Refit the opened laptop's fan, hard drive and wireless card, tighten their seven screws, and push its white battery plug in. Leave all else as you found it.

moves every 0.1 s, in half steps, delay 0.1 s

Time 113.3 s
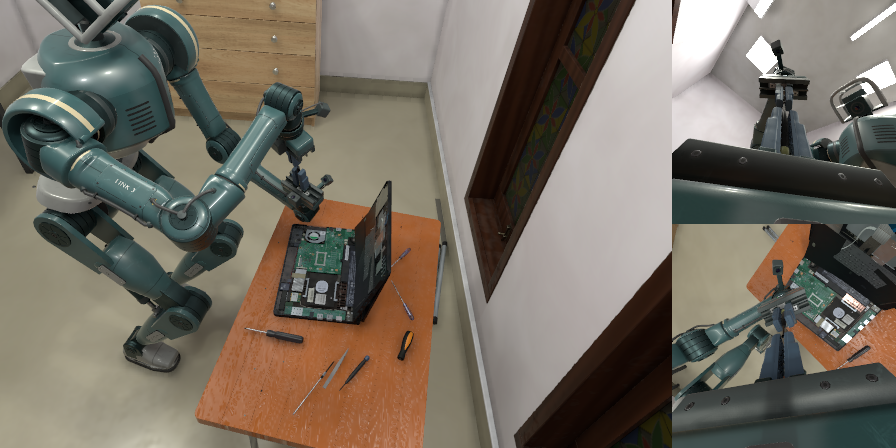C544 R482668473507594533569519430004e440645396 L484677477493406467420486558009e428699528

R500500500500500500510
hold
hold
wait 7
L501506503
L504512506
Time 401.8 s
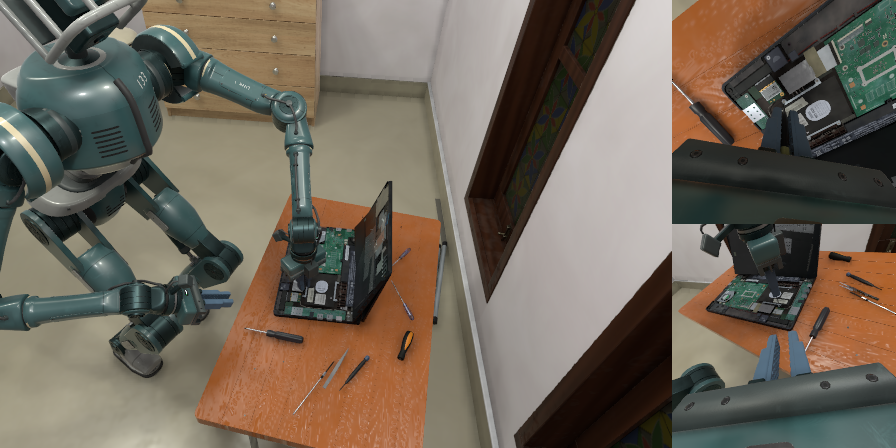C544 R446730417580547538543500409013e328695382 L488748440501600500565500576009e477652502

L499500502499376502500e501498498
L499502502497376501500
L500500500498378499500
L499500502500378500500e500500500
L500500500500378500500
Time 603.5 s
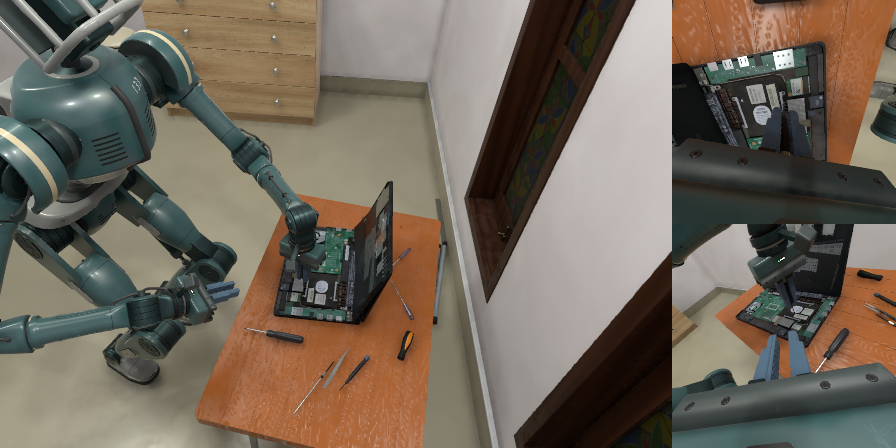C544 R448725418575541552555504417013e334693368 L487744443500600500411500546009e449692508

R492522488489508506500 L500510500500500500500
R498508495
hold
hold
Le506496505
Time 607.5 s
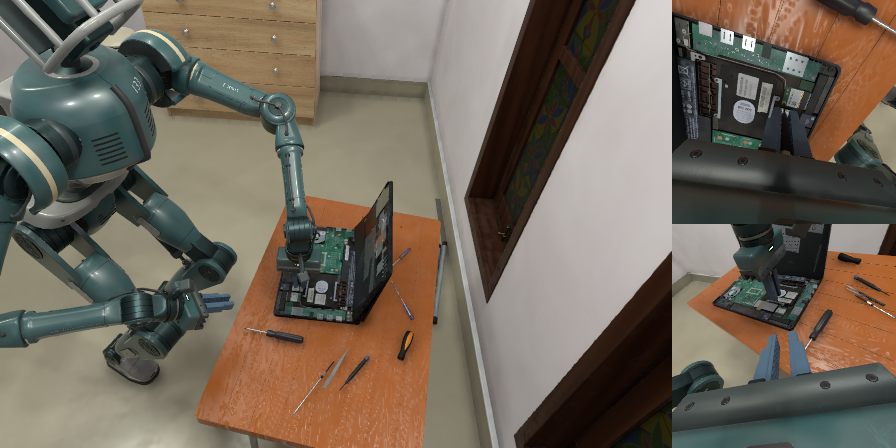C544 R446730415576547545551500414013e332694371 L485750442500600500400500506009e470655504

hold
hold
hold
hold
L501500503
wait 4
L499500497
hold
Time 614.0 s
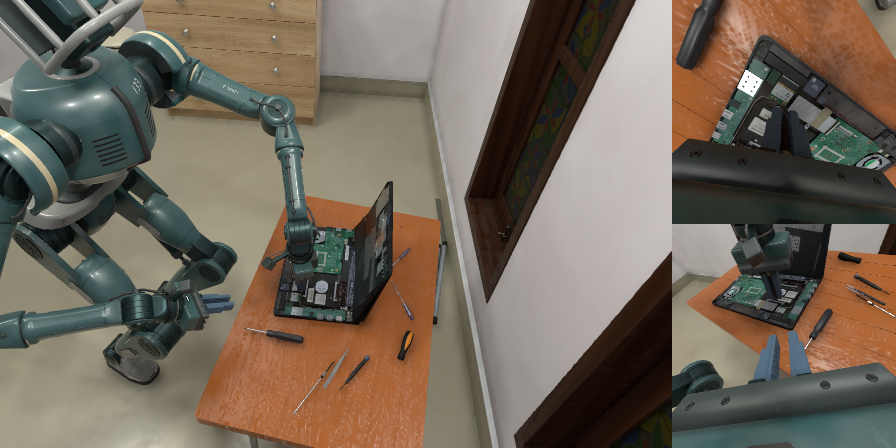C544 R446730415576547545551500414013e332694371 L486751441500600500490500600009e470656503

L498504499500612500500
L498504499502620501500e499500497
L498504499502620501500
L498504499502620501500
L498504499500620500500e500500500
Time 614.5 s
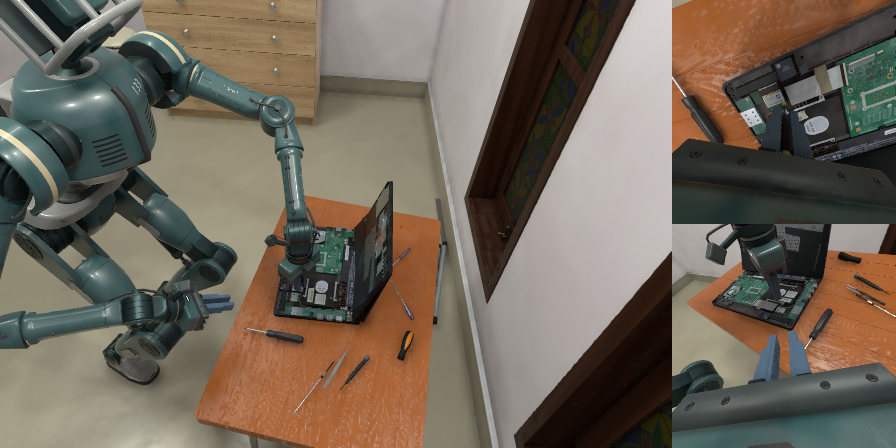C544 R446730415576547545551500414013e332695371 L485751441500600500581500558009e470657503

L498504499500622500500
L498504499502622501500
L497504501502622501500e499500497
L499504502501620503500
L499504502501620503500
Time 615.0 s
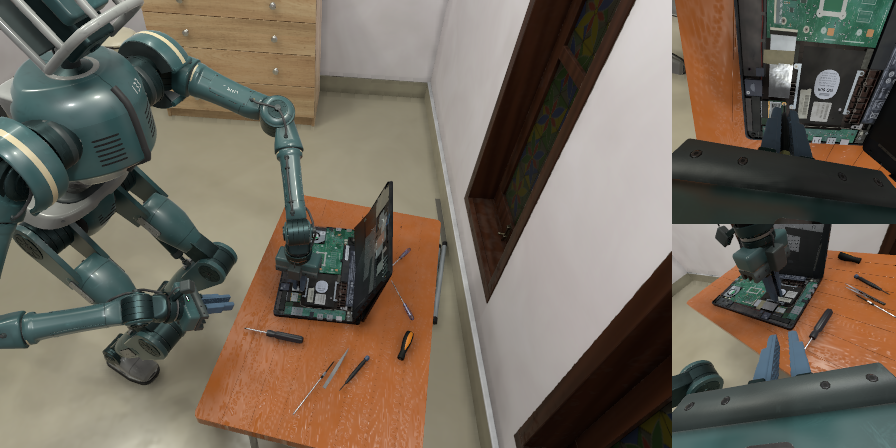C544 R446730415576547545551500414013e332694371 L485751441500600500589500455009e470656503

L499504502500622500500e501500503
L499504502500622500500
L499504502500620500500
L499504502502620501500e500500496
L499504502502620501500
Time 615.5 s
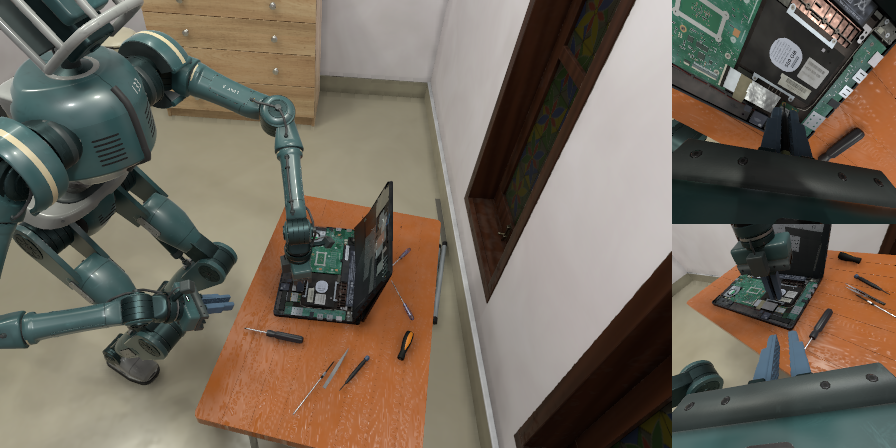C544 R446730415576547545551500414013e332695371 L485751441500600500501500400009e470656504

L499504502502620501500
L501504503500622500500e501502503
L502504501499622502500
L502504501502614501500
L500502500500572500500
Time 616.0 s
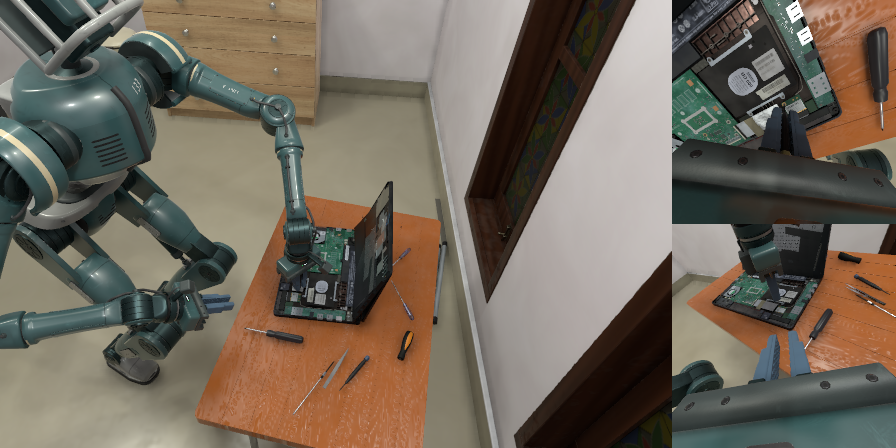C544 R446730415576547545551500414013e332695371 L485751442500600500413500451009e470657504

L500498500500528500500
L500494500e502490501
L500492500e502488495
Le502492496
hold
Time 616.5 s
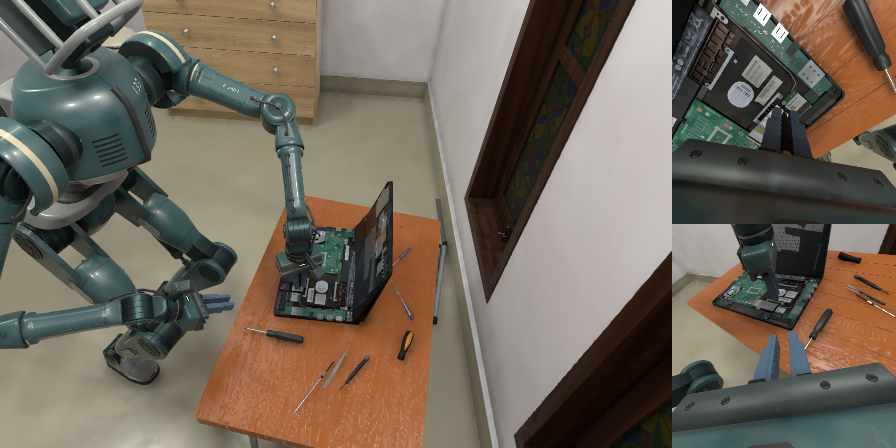C544 R446730415576547545551500414013e332695371 L485750442500600500407500462009e470655504

hold
L500498500500450500500
L500498500498400499500
L500500500498378499500e501500498
L500500500500378500500
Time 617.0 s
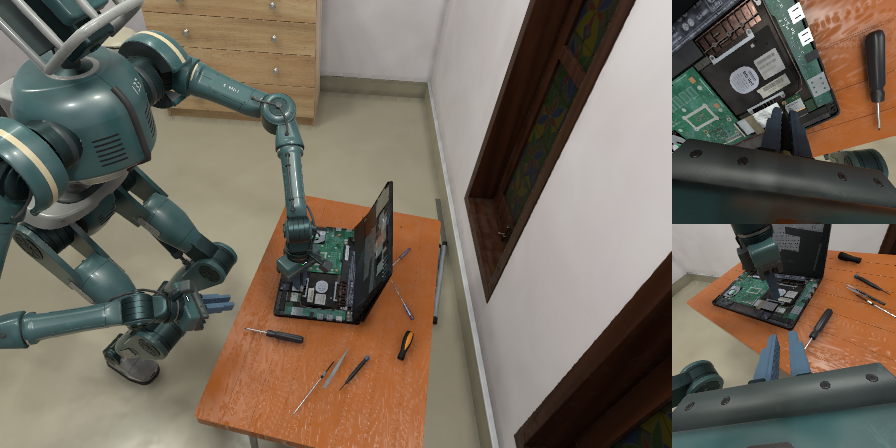C544 R446730415576547545551500414013e332695371 L485750442500600500442500419009e470655504

L499498497500376500500
L498500499500378500500e500500496
L500500500498376499500
L501500498498376499500
L500502500500376500500e499500497
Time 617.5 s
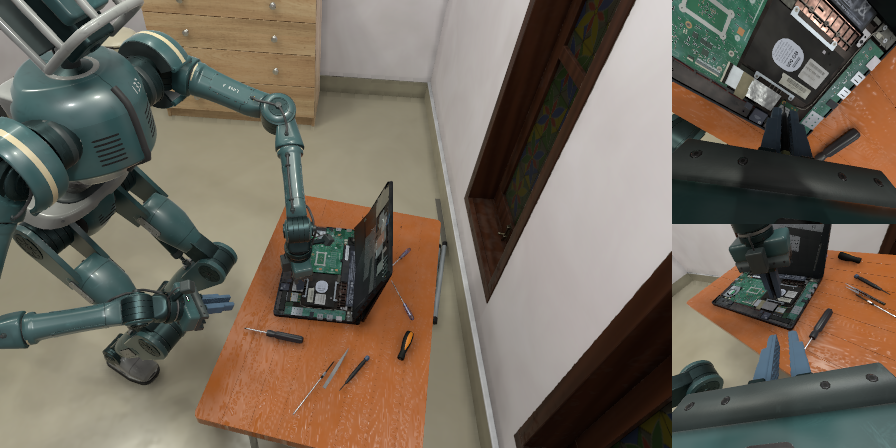C544 R446730415576547545551500414013e332695371 L485750441500600500548500412009e470656504

L501500498500376500500
L501498498500376500500
L500500500500376500500e499498502
L502500501498376499500
L501500498498376499500e501496498
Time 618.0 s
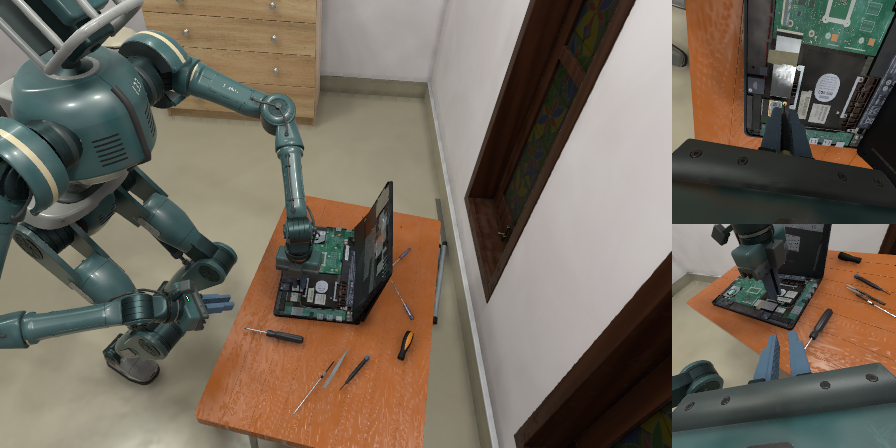C544 R446730415576547545551500414013e332695371 L485749441500600500600500504009e470655504

L500502500500378500500
L501500498500376500500
L500500500500376500500e499498502
L501500503498376499500
L502498501498378499500e502496501
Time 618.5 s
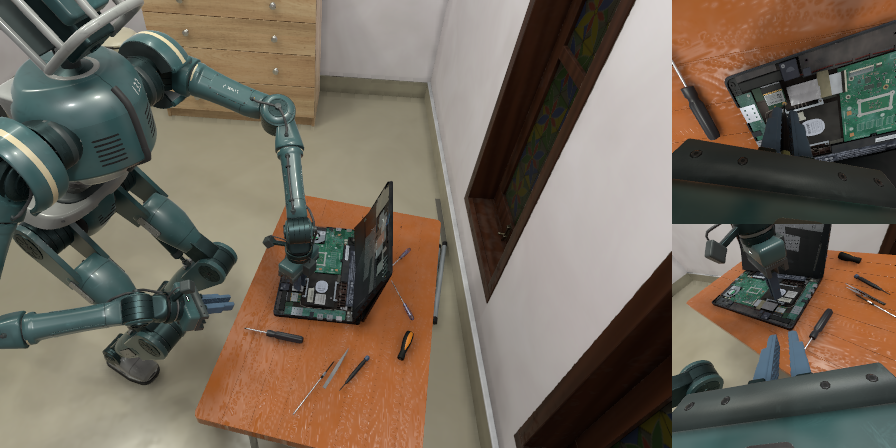C544 R446730415576547545551500414013e332695371 L485750441500600500540500592009e470655504

L501500503500376500500
L500500500500376500500e500498496
L499502502498376499500
L500502500498376499500
L499502502498376499500e501500498
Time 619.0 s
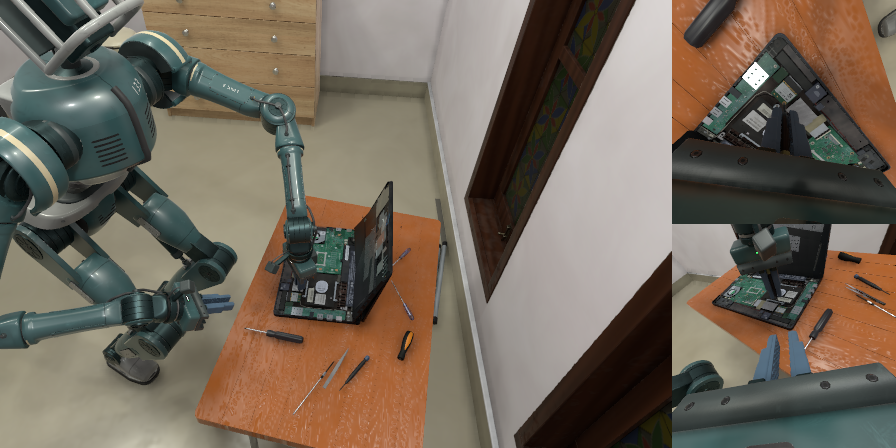C544 R446730415576547545551500414013e332695371 L485750441500600500435500576009e470656504

L500504500500376500500
L500504500498392499500
L499508502500476500500
L500506500500566500500e500500496
L501504498502614501500
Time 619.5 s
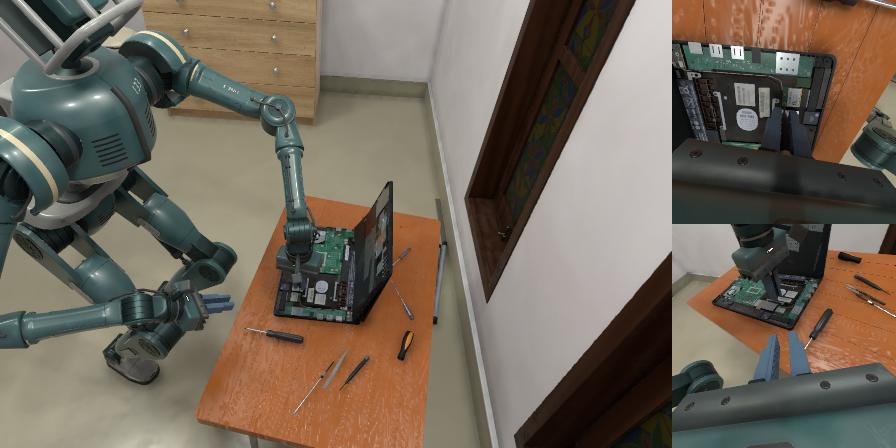C544 R446730415576547545551500414013e332695371 L485751442500600500409500541009e470656504

L501504498500624500500
L499504497500624500500e499502497
L498504499500626500500
L498504499502628501500
L498504499502626501500e499502497
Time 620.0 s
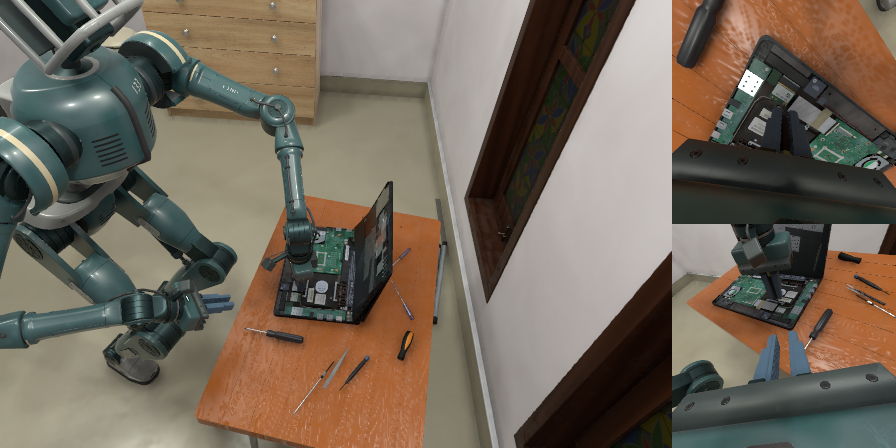C544 R446730415576547545551500414013e332695371 L485751441500600500496500600009e470657504

L498504499502626501500
L498504499502626501500
L498504499501628503500e499500497
L498504499501626503500
L497504501500626500500
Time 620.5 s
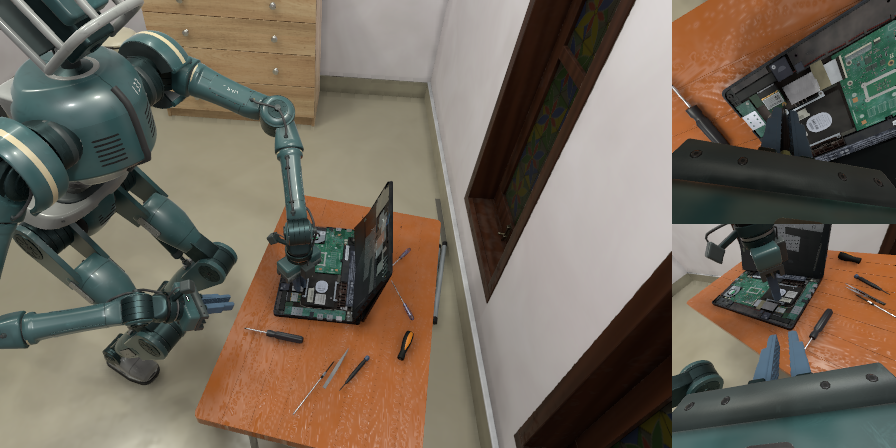C544 R446730415576547545551500414013e332695371 L485751441500600500588500547009e470656503

L497504501500626500500e500500500
L497504501502626501500
L497504501502626501500
L497504501502626501500e500500500
L497504501502624501500
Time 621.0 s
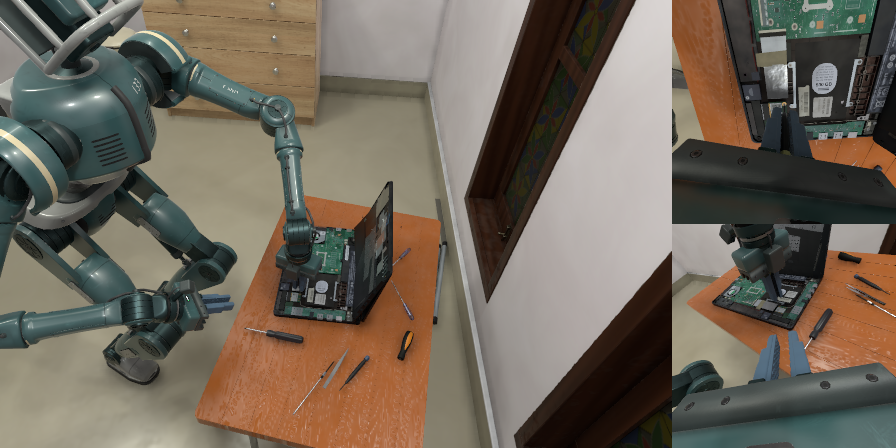C544 R446730415576547545551500414013e332695371 L485751441500600500581500442009e470656503

L499504502502626501500
L499504502499626502500e500500504
L499504502500626500500
L499504502500626500500
L499504502502626501500e499500497
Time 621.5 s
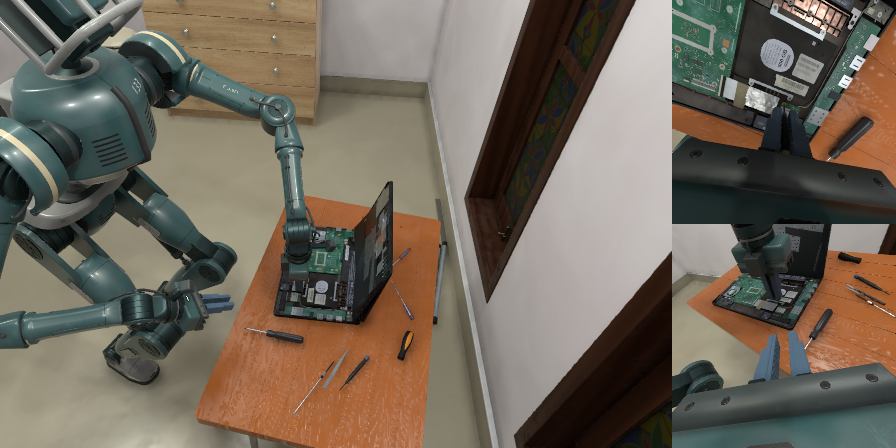C544 R446730415576547545551500414013e332695371 L485751441500600500484500401009e470656504

L500504500502626501500
L500504500502626501500
L500502500500616500500e501500503
L500496500500576500500
L500490500
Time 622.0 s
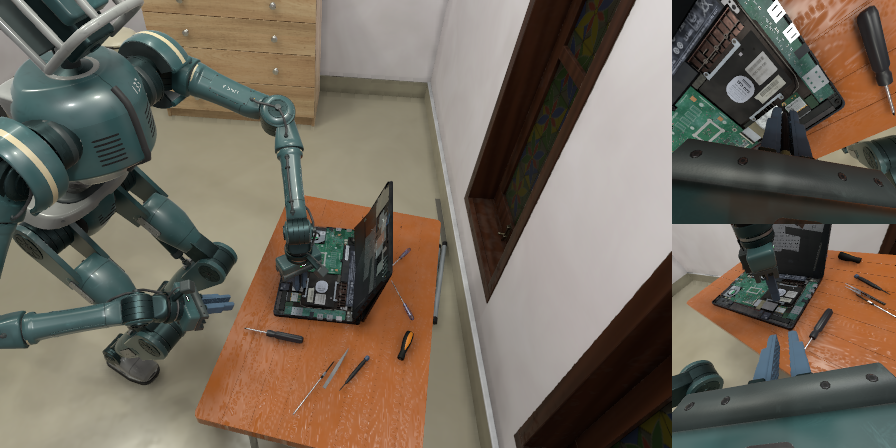C544 R446730415576547545551500414013e332695371 L485751441500600500409500459009e470656504

hold
hold
hold
L499500502500452500500
L499500502500402500500e500498500
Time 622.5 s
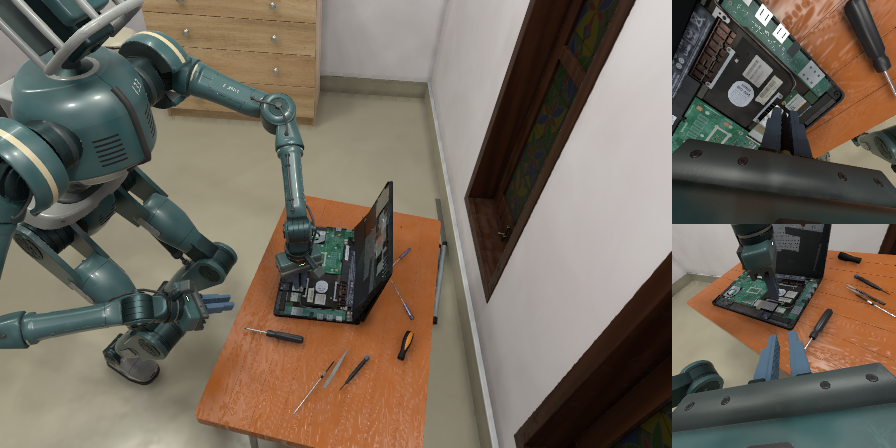C544 R446730415576547545551500414013e332695371 L485750442500600500414500450009e470655504

L498500499498378499500
L499500497498378499500e500498496
L498502499498376499500
L500500500500376500500
L500500500500376500500e500500496
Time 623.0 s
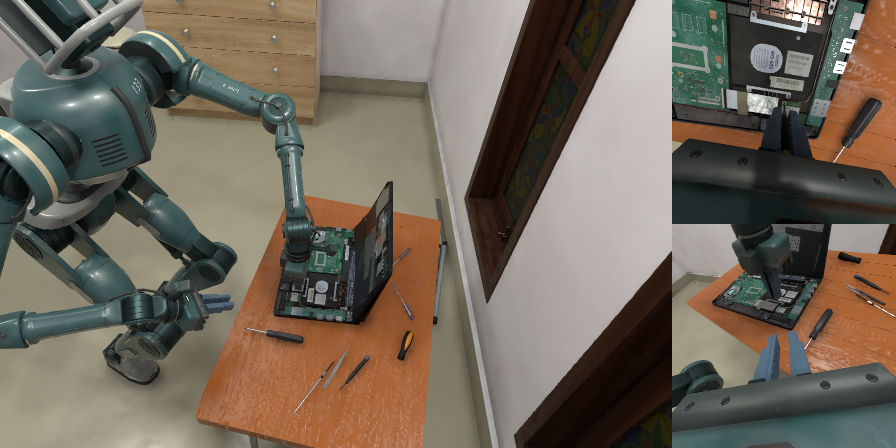C544 R446730415576547545551500414013e332695371 L485750441500600500506500400009e470656504

L501500498498376499500
L502498496498376499500
L500500500500376500500e499502497
L500500500500376500500
L501500498498376499500e501496498
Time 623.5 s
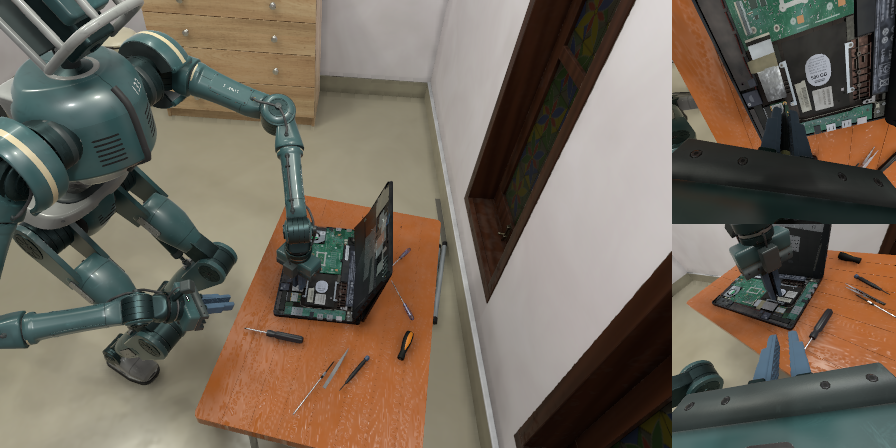C544 R446730415576547545551500414013e332695371 L485750441500600500592500461009e470656504

L502500501498376499500
L503500499498378499500e500498500
L502500501500376500500
L502500501500378500500e499498497
L500500500498376499500
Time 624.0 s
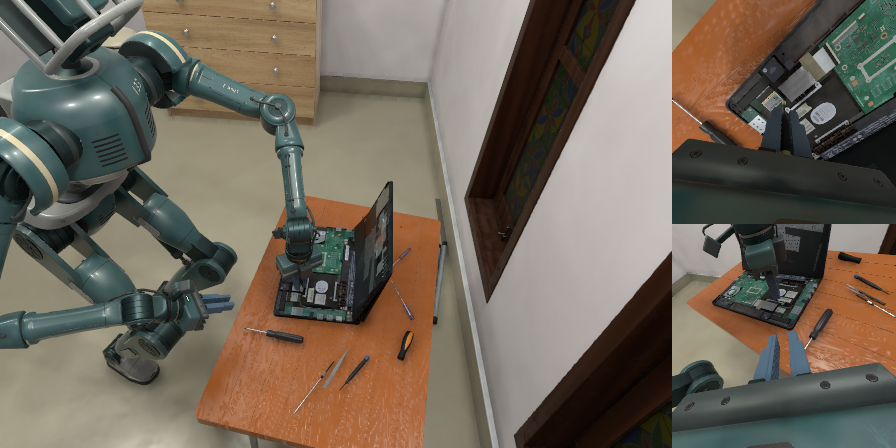C544 R446730415576547545551500414013e332695371 L485750441500600501576500565009e470655503

L500500500498376499500e501496498
L499502502497376501500
L502500501498376499500
L499500502500378500500e500498500
L499500502500376500500
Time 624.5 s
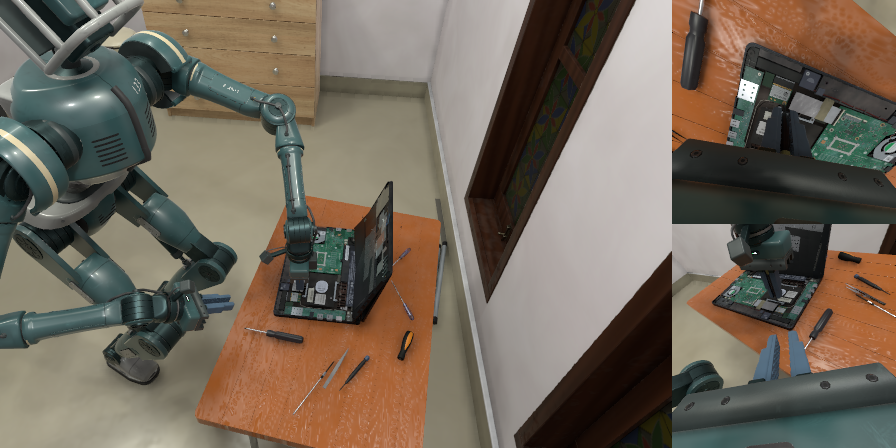C544 R446730415576547545551500414013e332695371 L485750441500600500475500597009e470655504

L500500500498376499500
L499502502498376499500e501500503
L499504502498378499500
L500504500500394500500e499500497
L500508500500476500500
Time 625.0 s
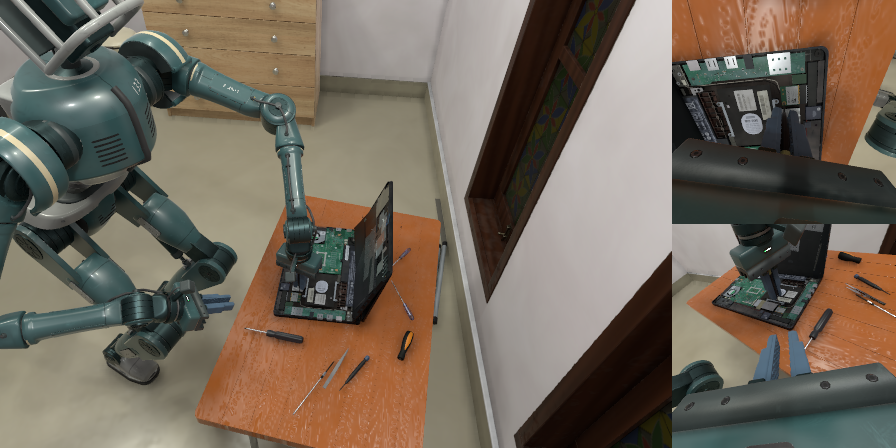C544 R446730415576547545551500414013e332695371 L485751442500600500403500525009e470656504

L501506498500564500500
L500504500500612500500e500502496
L500504500502622501500
L500504500502626501500
L500504500502626501500e499502497
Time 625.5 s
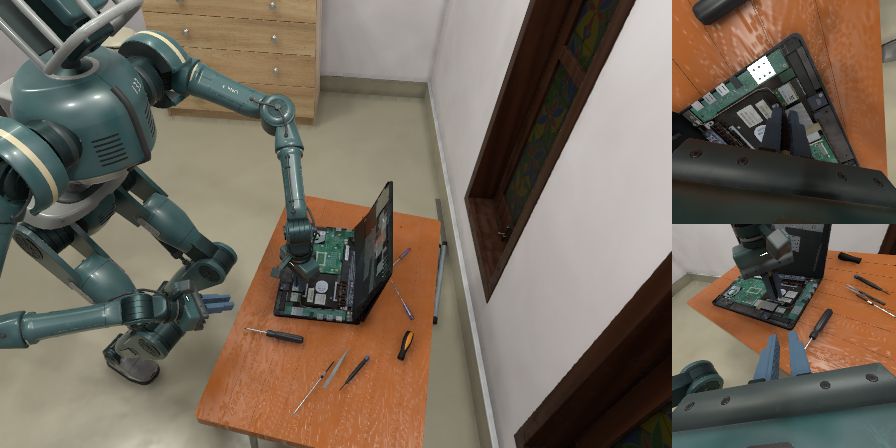C544 R446730415576547545551500414013e332695371 L485751441500600500454500589009e470656503

L500504500500624500500
L500504500502626501500
L498504499502624501500e499502497
L498504499502626501500
L498504499502624501500
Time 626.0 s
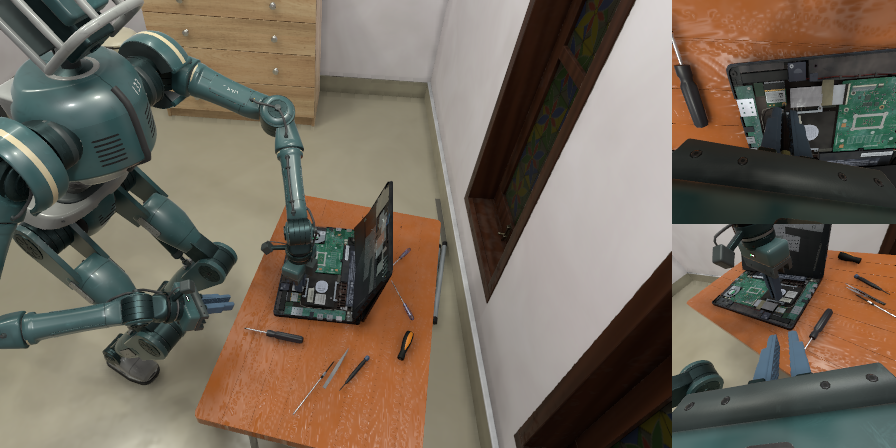C544 R446730415576547545551500414013e332695371 L485751441500600500560500580009e470656503

L498504499502626501500e498500499
L497504501500626500500
L497504501500624500500e501498498
L497504501502626501500
L497504501502626501500
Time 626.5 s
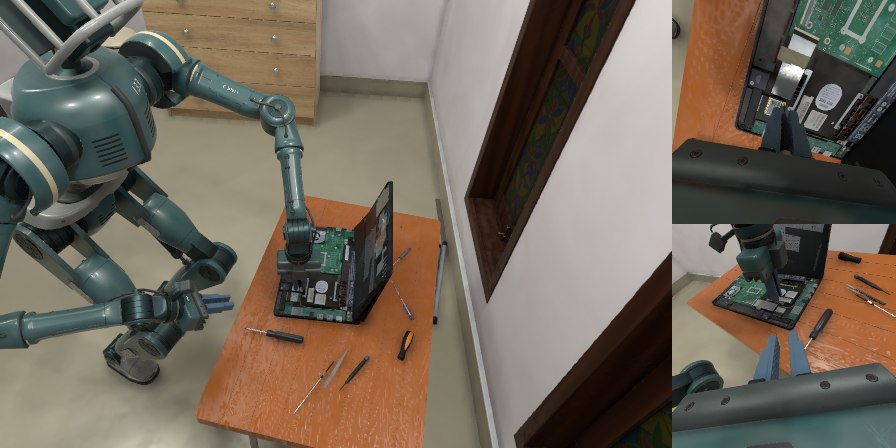C544 R446730415576547545551500414013e332695371 L485751441501600500598499482009e470656503

L497504501502624501500e499502502
L497504501502624501500
L499504502502626501500e500500496
L498504504502626501500
L498504504502624501500
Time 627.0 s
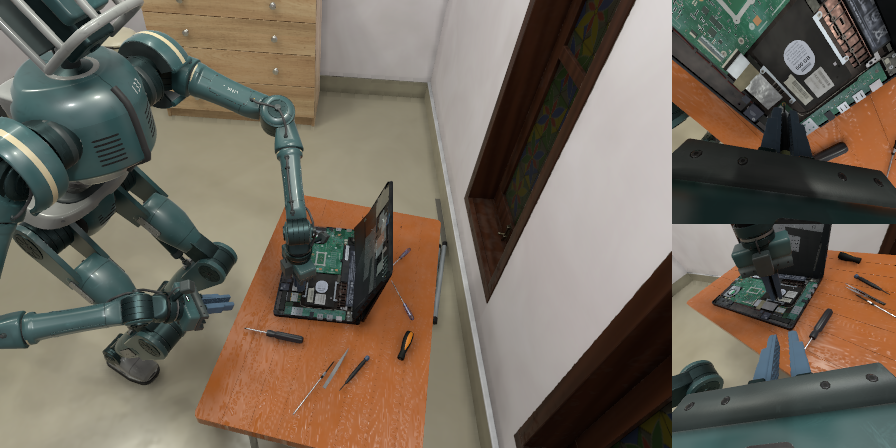C544 R446730415576547545551500414013e332695371 L485751441500600500527500404009e470656503

L499504502502624501500e500500500
L499504502502626501500
L499504502502626501500
L501504503502626501500e499500502
L501502503499616502500
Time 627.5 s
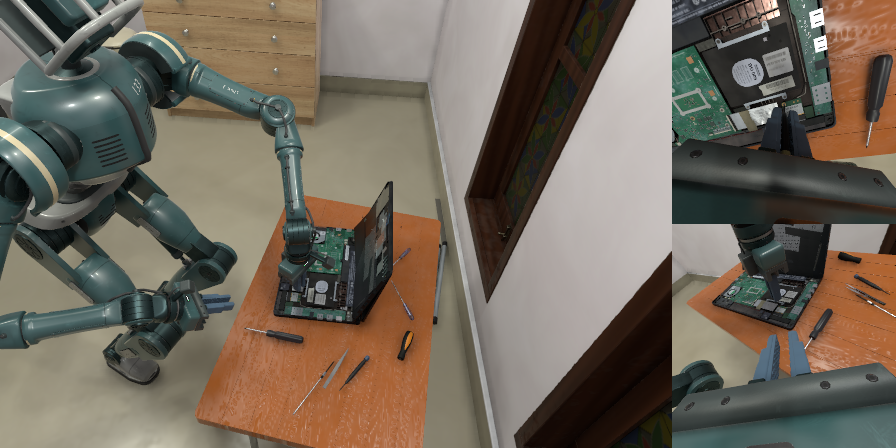C544 R446730415576547545551500414013e332695371 L485751441500600500425500434009e470656504

L499496502500574500500
L499492502500530500500
L500490500
hold
hold
